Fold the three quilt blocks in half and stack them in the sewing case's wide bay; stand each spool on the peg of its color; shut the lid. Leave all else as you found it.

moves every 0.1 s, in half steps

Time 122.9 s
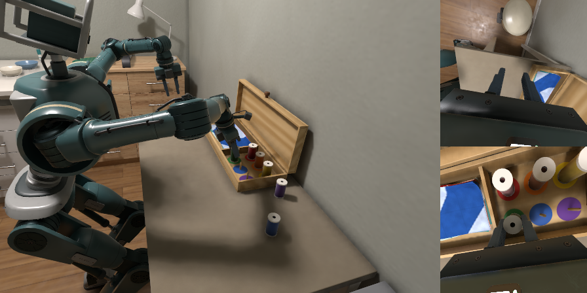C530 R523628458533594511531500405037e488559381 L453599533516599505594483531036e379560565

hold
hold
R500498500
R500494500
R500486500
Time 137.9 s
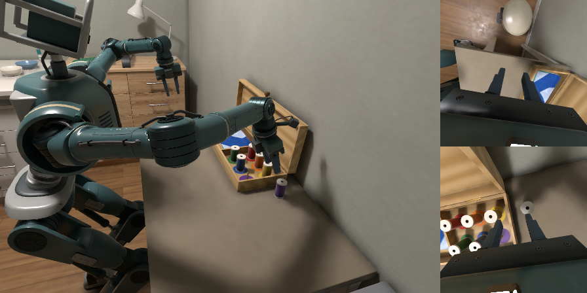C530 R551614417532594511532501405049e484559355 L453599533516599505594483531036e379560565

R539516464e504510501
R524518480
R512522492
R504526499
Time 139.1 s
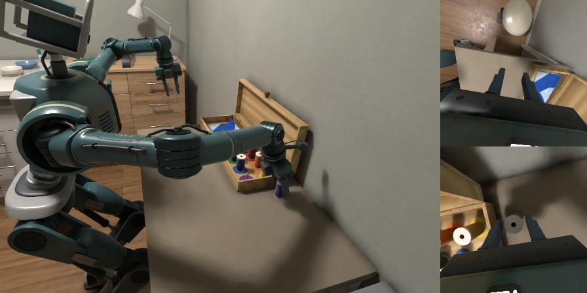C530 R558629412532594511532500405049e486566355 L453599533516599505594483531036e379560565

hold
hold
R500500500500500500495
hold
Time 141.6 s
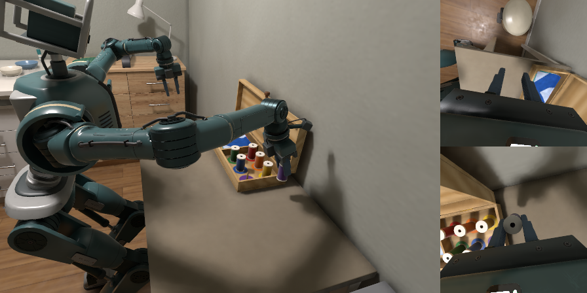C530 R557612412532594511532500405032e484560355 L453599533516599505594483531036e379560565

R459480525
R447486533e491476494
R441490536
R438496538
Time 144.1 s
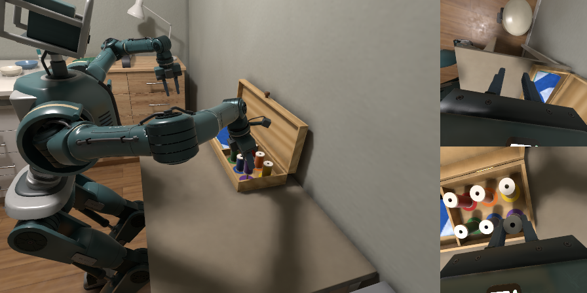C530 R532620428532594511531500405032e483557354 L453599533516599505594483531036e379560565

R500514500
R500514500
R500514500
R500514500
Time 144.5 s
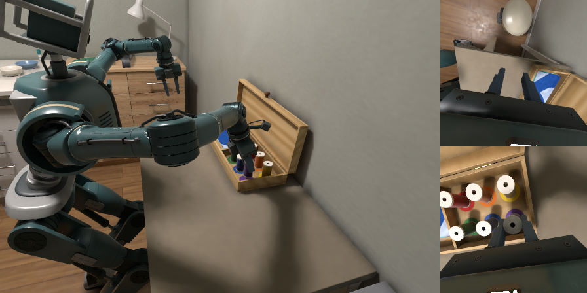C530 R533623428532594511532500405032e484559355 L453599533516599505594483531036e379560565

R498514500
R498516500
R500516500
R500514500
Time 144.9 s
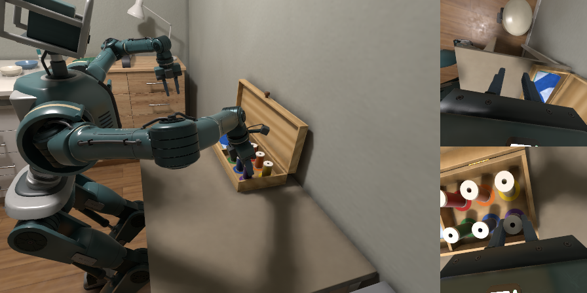C530 R532626428532594511531500405032e484560355 L453599533516599505594483531036e379560565

R500512500
R500510500
hold
hold
hold
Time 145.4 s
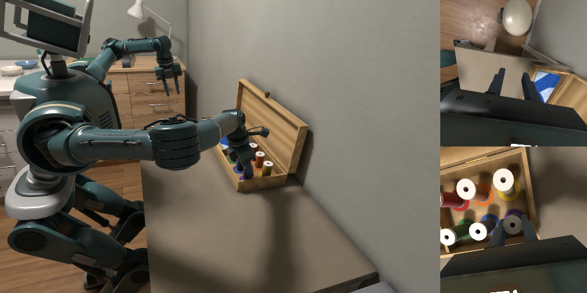C530 R532628428532594511531500405032e484561355 L453599533516599505594483531036e379560565

R500500500500500500510
hold
hold
hold
R500498500
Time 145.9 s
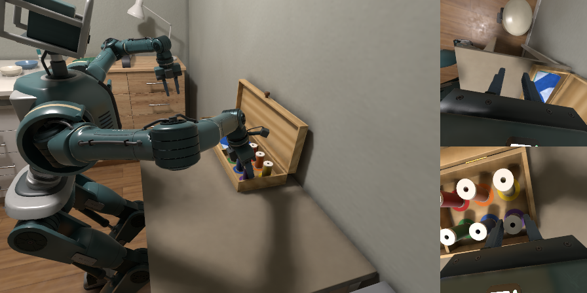C530 R532628428532594511531500405042e484561355 L453599533516599505594483531036e379560565

R500496500
R498486500
R496474499e494482499
R496464499
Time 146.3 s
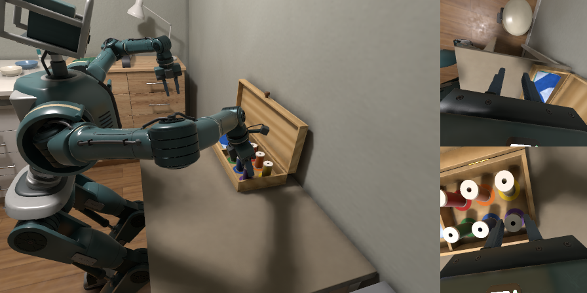C530 R532625428532594511531500405042e484559355 L453599533516599505594483531036e379560565

R494458497
R494458497
R494462497
R496474499
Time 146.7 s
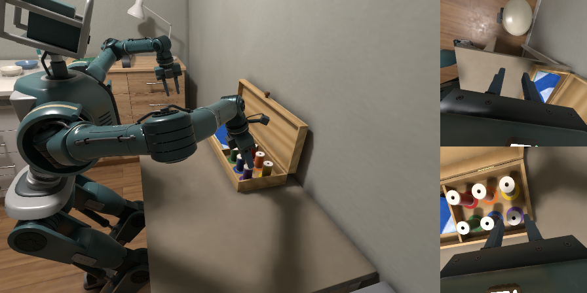C530 R531616427532594511532500405042e482556353 L453599533516599505594483531036e379560565

hold
R500498500
hold
hold
R501488506501500496500
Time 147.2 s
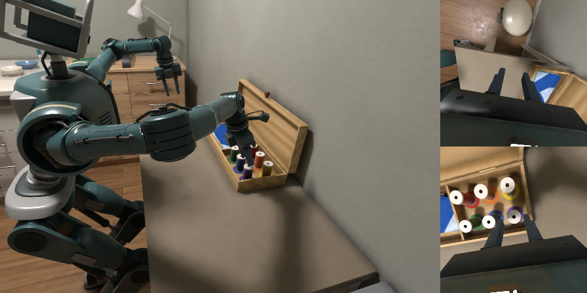C530 R530615427532594511532500405042e482555353 L453599533516599505594483531036e379560565

R501476514501500494500
R502466523504500491500
R501462527504500491500
R501456531504500489500
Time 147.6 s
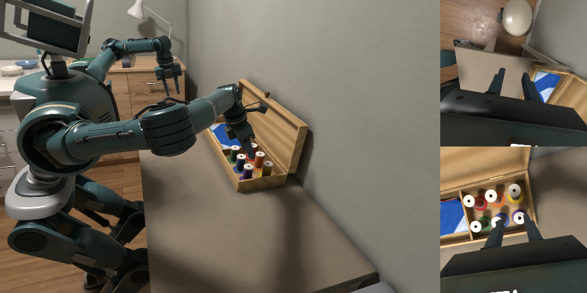C530 R531608431538592513532500405042e481552355 L453599533516599505594483531036e379560565

R502452533504500487503
R502450533504500487500
R502450535504500487500e496472522
R503452537504500487500
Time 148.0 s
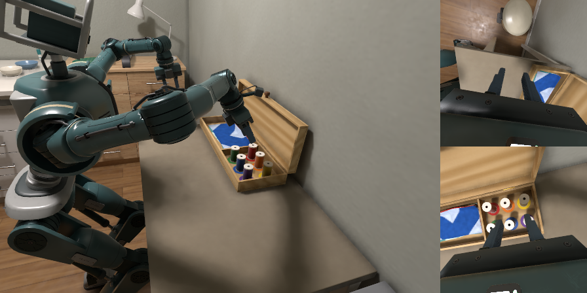C530 R531598438547587515531500405045e481548359 L453599533516599505594483531036e379560565

R503456539504500487500
R508462548504500487500
R513464561504500487500
R519466573504500487500
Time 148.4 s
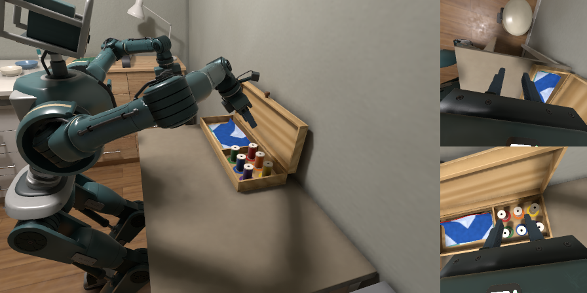C530 R533589449555582518531500405045e481544367 L453599533516599505594483531036e379560565

R523466577505500485500
R524466582507500485500
R525464586507500485500
R527466586505500485500
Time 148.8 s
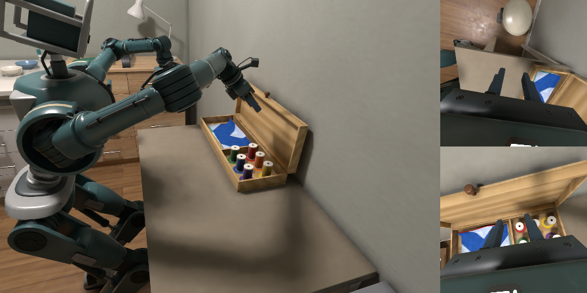C530 R538581466563575521531500405045e482542383 L453599533516599505594483531036e379560565

R526468582505500485500
R523472575504500487500
R522474569504498489500
R518478558504498491500
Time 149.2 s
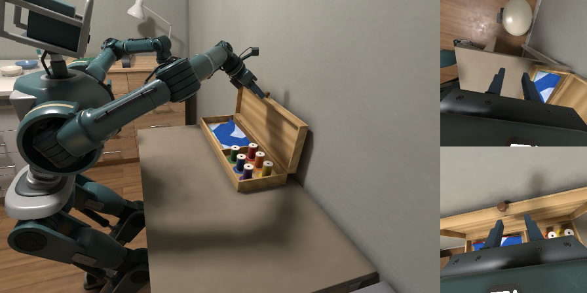C530 R543575483570568523531500405045e480543400 L453599533516599505594483531036e379560565

R514482545504500491500
R508488526
hold
hold
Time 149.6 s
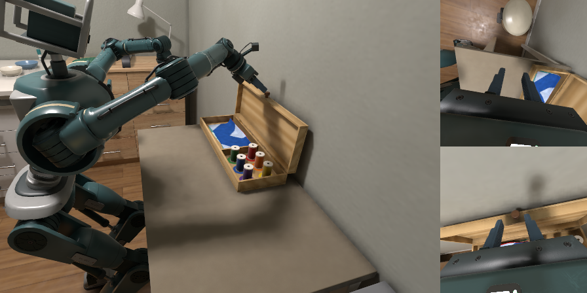C530 R545572489573564524531500405045e478545406 L453599533516599505594483531036e379560565

hold
R506506501
R512510502
R518516503
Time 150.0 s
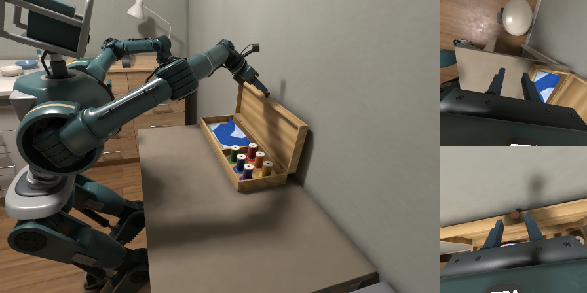C530 R546574489573564524531500405045e478545407 L453599533516599505594483531036e379560565

R520518504
R520520504
R520518504
R518514503
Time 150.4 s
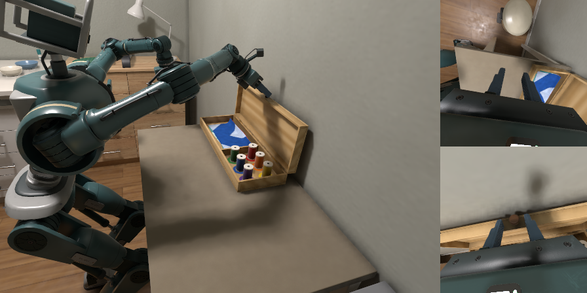C530 R551577490573564524531500405045e479549409 L453599533516599505594483531036e379560565

R514512502
R508508503
hold
hold
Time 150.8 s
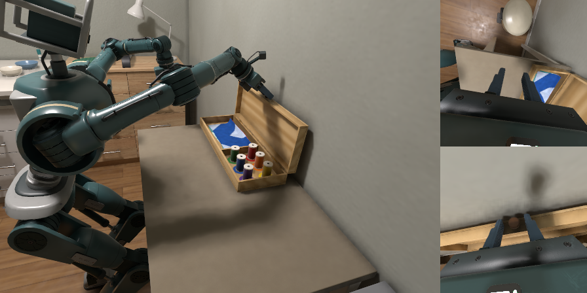C530 R552579491573564524531500405045e479551411 L453599533516599505594483531036e379560565

R500500498500500500495
hold
R500498500500500500495
hold
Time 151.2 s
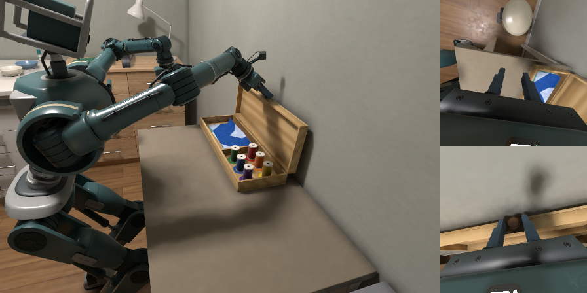C530 R553579491573564524531500405036e479550410 L453599533516599505594483531036e379560565

R500500500500500500495
hold
R500500500500500500495
R500500500
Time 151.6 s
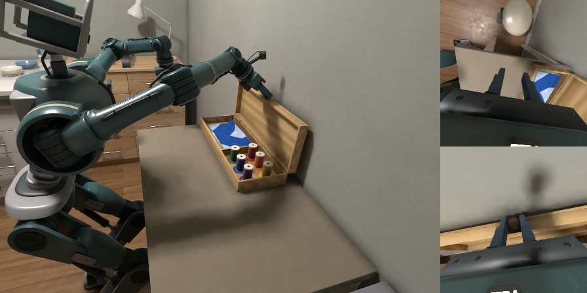C530 R553579491573564524531500405026e479550410 L453599533516599505594483531036e379560565

R500500500500500500495
hold
R500500502500500500495
hold
R500500502500500500495
hold
R500500502500500500504
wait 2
R486498498
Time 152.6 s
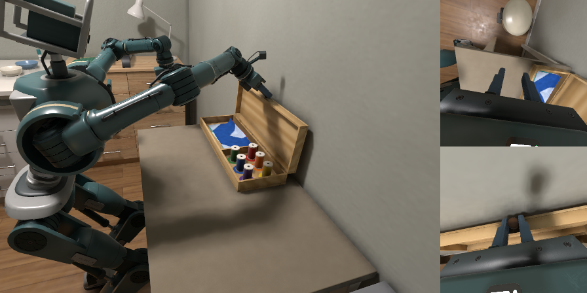C530 R553579490573564524531500405022e479550410 L453599533516599505594483531036e379560565

R473498493
R465498490500500498500
R465498490
R465500490e496476477
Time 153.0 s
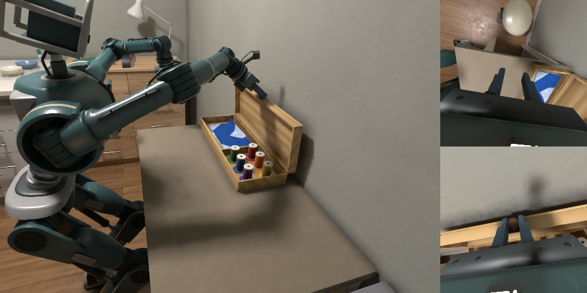C530 R547579489574563524531500405022e479547405 L453599533516599505594483531036e379560565

R465502492
R465502492
R467502492500498500500
R467504492500498498500
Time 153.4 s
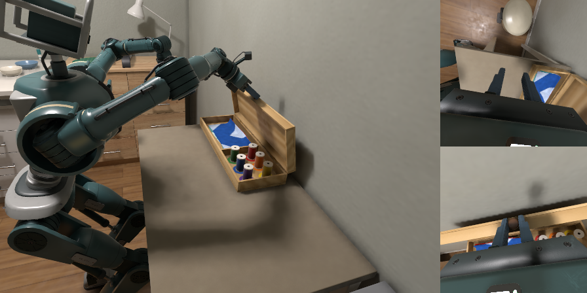C530 R540579486574563524531500405022e479543401 L453599533516599505594483531036e379560565

R467504492
R467506492
R467506492
R467508492
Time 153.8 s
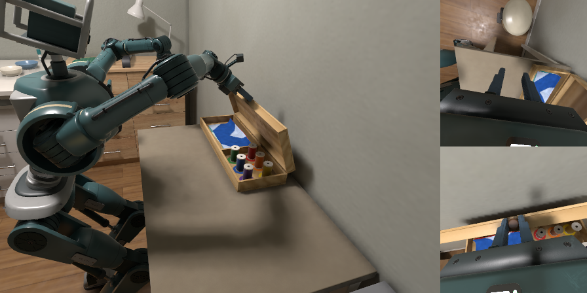C530 R533581484574563524531500405022e478540397 L453599533516599505594483531036e379560565

R469508492502500498500
R469510492
R469512492
R469512492
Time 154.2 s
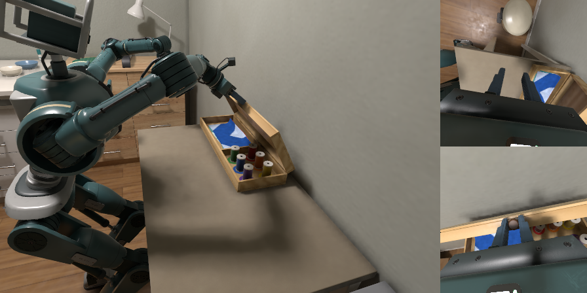C530 R526584482575562524531500405022e478539394 L453599533516599505594483531036e379560565

R469514492
R471514493500498498500
R471514493
R471516493
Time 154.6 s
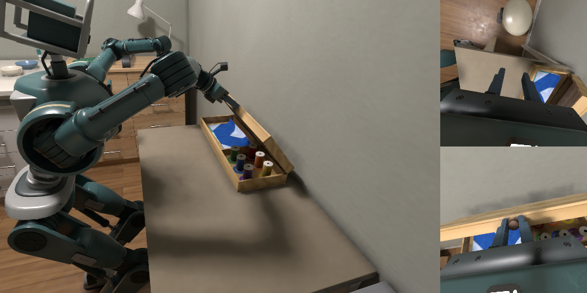C530 R520588480575561525531500405022e478538393 L453599533516599505594483531036e379560565

R473516493
R482508497
hold
hold
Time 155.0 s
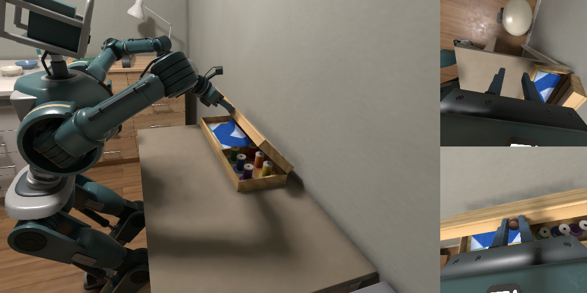C530 R517591479575561525531500405022e478538392 L453599533516599505594483531036e379560565

R488506498502500498500
R478516496
R475522493
R475524493
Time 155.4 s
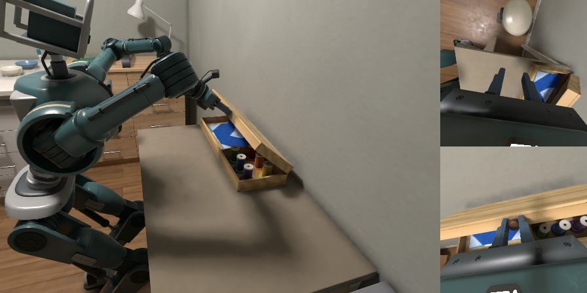C530 R514594478576560525531500405022e479539392 L453599533516599505594483531036e379560565

R477524494500500498500
R477526494
R478526496
R478526496
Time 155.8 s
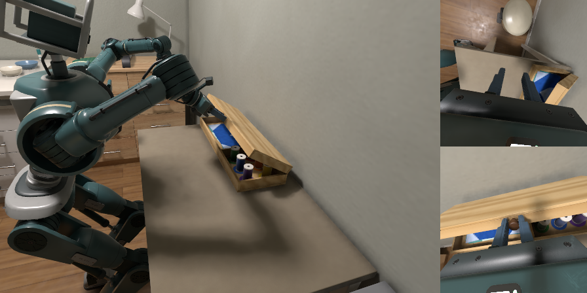C530 R510600476576560525531500405022e479540393 L453599533516599505594483531036e379560565

R478528496
R480530496
R480530496500498498500
R482530497e500506512
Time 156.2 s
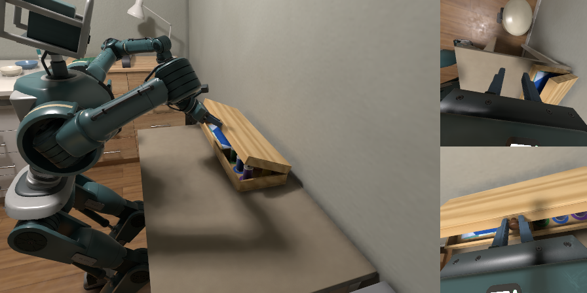C530 R506606475577559525531500405022e480542395 L453599533516599505594483531036e379560565

R484528497
R486528498500500500500
R486528498
R486528498500500500500
